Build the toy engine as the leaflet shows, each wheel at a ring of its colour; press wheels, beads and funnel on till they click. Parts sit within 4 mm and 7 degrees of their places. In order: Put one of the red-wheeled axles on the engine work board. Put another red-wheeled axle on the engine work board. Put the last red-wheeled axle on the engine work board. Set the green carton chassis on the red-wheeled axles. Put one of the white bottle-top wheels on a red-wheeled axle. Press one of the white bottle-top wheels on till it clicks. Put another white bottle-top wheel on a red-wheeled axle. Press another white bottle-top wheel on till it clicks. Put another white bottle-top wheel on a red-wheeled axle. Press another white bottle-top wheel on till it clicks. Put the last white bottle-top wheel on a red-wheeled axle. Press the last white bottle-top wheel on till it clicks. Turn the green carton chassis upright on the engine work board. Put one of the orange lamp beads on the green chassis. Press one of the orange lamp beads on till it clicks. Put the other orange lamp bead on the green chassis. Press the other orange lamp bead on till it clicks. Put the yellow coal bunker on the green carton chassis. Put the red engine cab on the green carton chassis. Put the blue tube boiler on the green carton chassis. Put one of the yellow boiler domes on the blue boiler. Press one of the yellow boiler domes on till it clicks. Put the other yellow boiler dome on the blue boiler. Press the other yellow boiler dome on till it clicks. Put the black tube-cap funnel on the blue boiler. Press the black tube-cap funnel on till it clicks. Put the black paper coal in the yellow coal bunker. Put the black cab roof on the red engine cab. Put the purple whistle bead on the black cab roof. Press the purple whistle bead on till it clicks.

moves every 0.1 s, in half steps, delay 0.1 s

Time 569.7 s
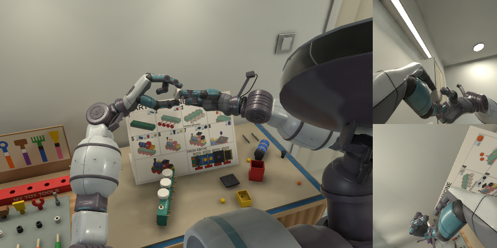C535 R498620464404476484473557577019t522530654i523584655m509556579e661654425 L492620463597521515486591461021t521472653i523417655m509445592e441682348

Lt501492499i501506499
Lm500500496
Lt500494499m500500496
Lm500500496
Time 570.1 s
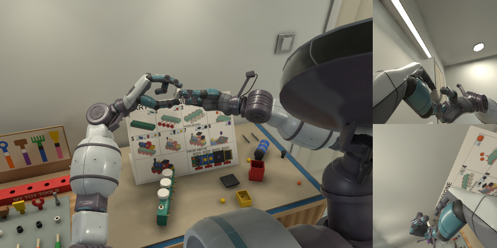C535 R498620464404476484473557577019t522530654i523584655m509556579e661654425 L492620463597521515486591461019t521471653i523417655m509446587e441682348

Rt500504499i500496499 Lm500500496
Rt501500500i500499500
Rt500499500i500501500 Lm500500496
hold
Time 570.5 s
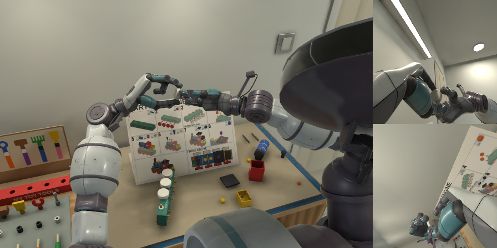C535 R498620464404476484473557577021t522529654i523585655m509556579e661654425 L492620463597521515486591461019t521471653i523417655m509446582e441682348

Rt500499500i500501500
Rt500499500i500501500 Lm500499498
Rt500495500i499506500m500500501
Rt500493500i499508500m500499506
Rt500493500i499509500m500500507
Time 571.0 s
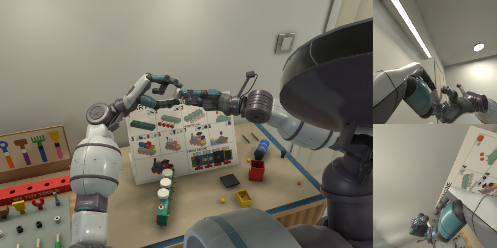C535 R498620464404476484473557577026t522526654i522589655m509556579e661654425 L492620463597521515486591461019t521471653i523417655m509445579e441682348

Rm500500507
Rm500500507
Rm500499506
Rm500499505
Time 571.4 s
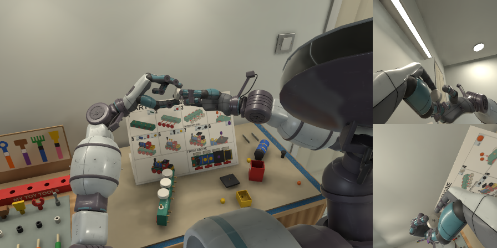C535 R498620464404476484473557577034t522521654i521596655m509555590e661654425 L492620463597521515486591461019t521471653i523417655m509445579e441682348

hold
R504500500i500499500 L496500498
R513502502 L489502493499500503500
R526508501502500499500 L485510481497500511500
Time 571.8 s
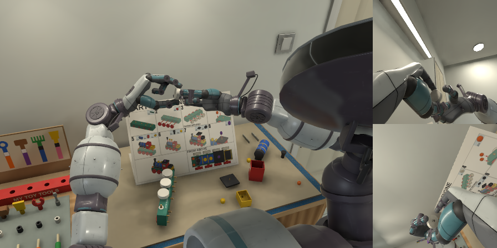C535 R499620464404476484473557577034t522520654i521595655m509555592e662653424 L491620462596522515486591461019t521471653i523417655m509445579e441681347

R539516501504498495500 L483524466496498521500e453480458
R545524495509496488500 L487538452493496529500e439476441
R549530488516492479500 L491548443492496534500e435472431
R547534482519490473500 L494554441489496538500
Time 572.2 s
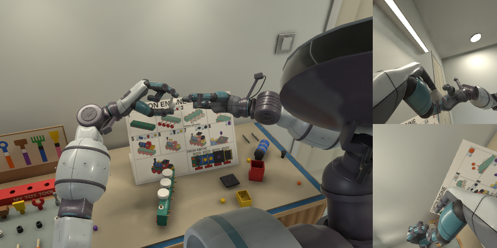C535 R506625464403482482475555579034t522520654i521595655m509555592e670649422 L488627455591537516472586458019t521471653i523417655m509445579e433678340

R547536482520490470500 L494552441490496540500
R544540480522490469500 L496556440490496540500
R543540478522490469500 L496556440490496540500
R542538476523488468500e537450488 L496556440490496540500
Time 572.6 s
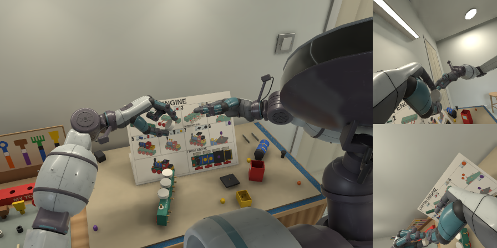C535 R516633459404506474480547586034t522520654i521595655m509555592e681636420 L486640442577562515451572451019t521471653i523417655m509445579e420672324

R543538475523488468500e533452488 L494554441490496540500
R542538476522488469500 L496556440490496540500
R542542476521490468500 L497556442489496538500e459446445
R542540476522490467500 L498556444489496538500
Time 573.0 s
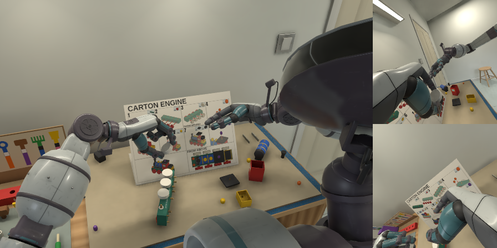C535 R525643454410532470483537591034t522520654i521595655m509555592e688628417 L484653429555583513435552444019t521471653i523417655m509445579e410662311

R542540476523488468500 L497556442490496540500
R540538477522488469500 L499558441490496540500
R536536478518490471500 L499558441490496540500
R529530481517492477500 L498558444491496537500
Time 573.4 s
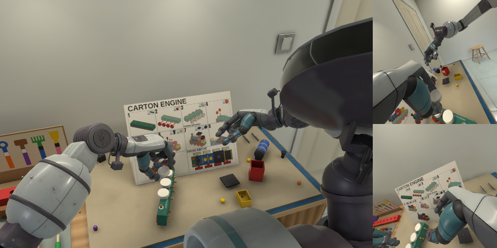C535 R534652449422556471483526595034t522520654i521595655m509555592e693623414 L483666417529595508425527439019t521471653i523417655m509445579e404652301

R520520486512494484500 L498558448490496535500t502493499m500499499
R511512491506496490500 L500556456492496530500
R505506497 L501546469496498521500
R500502500501500497500 L500532484497500511500
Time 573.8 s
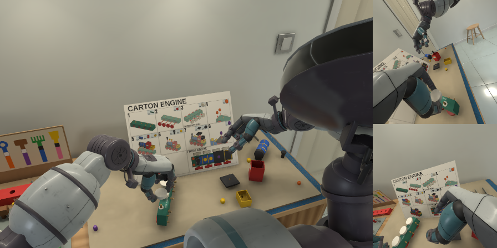C535 R539657446430566473483521596034t522520654i521595655m509555592e695622413 L482678406505600503423506436020t522470653i523417655m509444578e401646295

L499518494
R500500500500500500500
hold
hold
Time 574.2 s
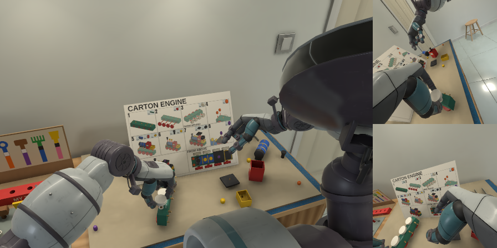C535 R539657446430566473483521596034t522520654i521595655m509555592e695622413 L481681405502600502423503436020t522470653i523417655m509444578e402647294

hold
L502502503499500503500
L503506505
L502510503t500493499
L500512500
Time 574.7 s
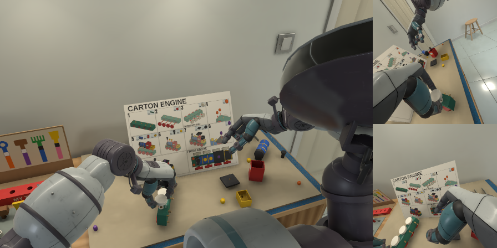C535 R539657446430566473483521596034t522520654i521595655m509555592e695622413 L481682405501600502423502436020t522470653i523417655m509444578e402647295

L500508500
L500504500
L500506500
L500510500
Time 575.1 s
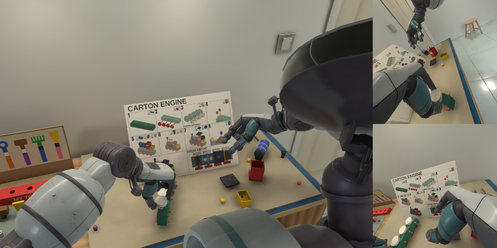C535 R539657446430566473483521596034t522520654i521595655m509555592e695622413 L481683405501600502423502436020t522470653i523417655m509444578e402648295

L500510500
L500510500
L500510500
L500510500
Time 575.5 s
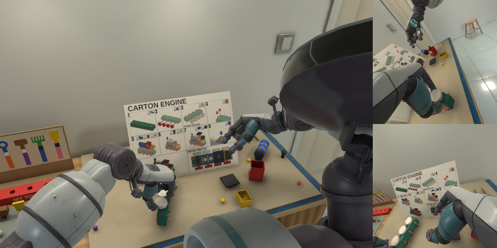C535 R539657446430566473483521596034t522520654i521595655m509555592e695622413 L481686405501600502423502436020t522470653i523417655m509444578e402649294

L500508500
L500508500
L500506500
hold
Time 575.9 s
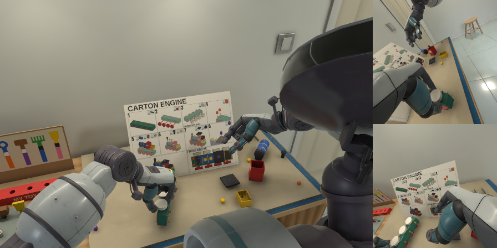C535 R539657446430566473483521596034t522520654i521595655m509555592e695622413 L482687405501600502423502436020t522470653i523417655m509444578e403649294

hold
Lt500497499i500503499
Lt501500500i500500501
Lt500501500i500499500
Li500499500
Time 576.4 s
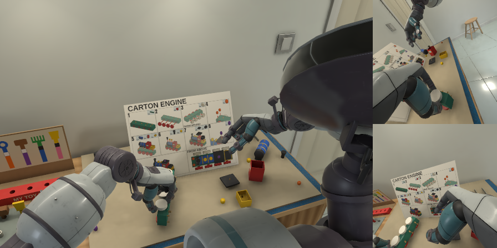C535 R539657446430566473483521596034t522520654i521595655m509555592e695622413 L482687405501600502423502436021t522471653i523416655m509444578e403649294

Lt500501500i500498500
Lt500501500i500498500
Lt500503500i499496500
Lt500502500
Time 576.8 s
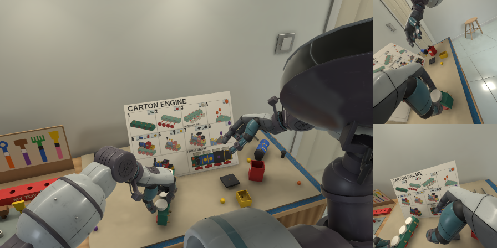C535 R539657446430566473483521596034t522520654i521595655m509555592e695622413 L482687405501600502423502436023t522473653i523415655m509444578e402649294

Lt500501500i499496500
hold
L498500501i500497500
L498494501
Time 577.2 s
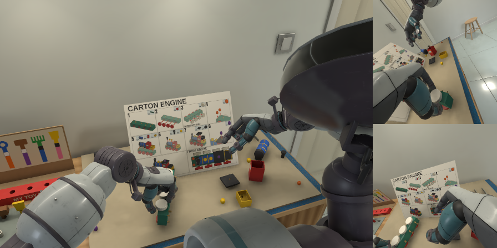C535 R539657446430566473483521596034t522520654i521595655m509555592e695622413 L482687405501600502423502436026t522474653i522412654m509444578e403649294

L500482500m500500502
L502464495t500499500i500500501m500501506
R500500500 L502464492i500501500m500501507
Lm500500507
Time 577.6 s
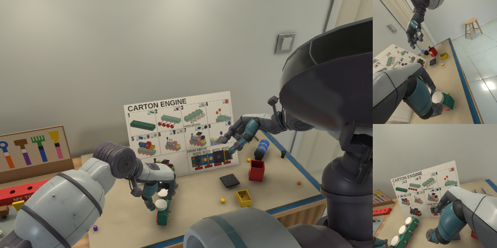C535 R539657446430566473483521596034t522520654i521595655m509555592e695622413 L481682405501600502423502436026t522474653i522410655m509445582e402648294

Lm500500507
Lm499500507
Lm499501505
Lt500496500i500502500m500501503
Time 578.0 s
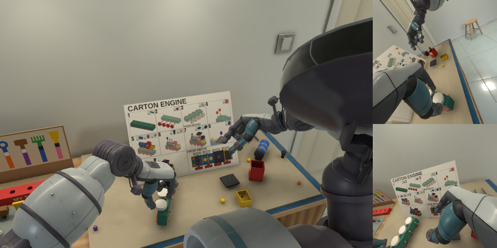C535 R539657446430566473483521596034t522520654i521595655m509555592e694622413 L482681404501600502423502436025t522473653i522411654m508445591e402647294

Lt499495500i500504500
Lm500500501
Lt499496500i500504500
Lt500496500i500504500
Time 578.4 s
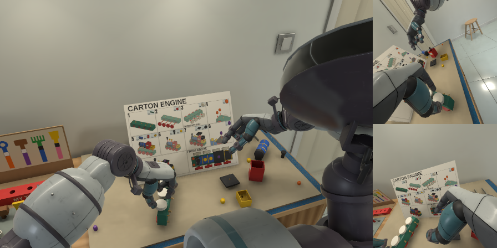C535 R539657446430566473483521596034t522520654i521595655m509555592e694622413 L482681404501600502423502436017t521468653i523415655m508446593e402647294

Lt500496500
Lt500496500i500504500
Lt500496500i500504500
Lt500496500i500504500
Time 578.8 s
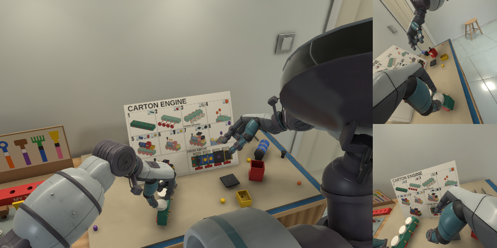C535 R539657446430566473483521596034t522520654i521595655m509555592e694622413 L482681404501600502423502436011t521464653i523419655m508446593e402647294

Lt500496500i500504500
Lt500496500i500504500
Lt500496500i500504500
Lt500496500i501504500
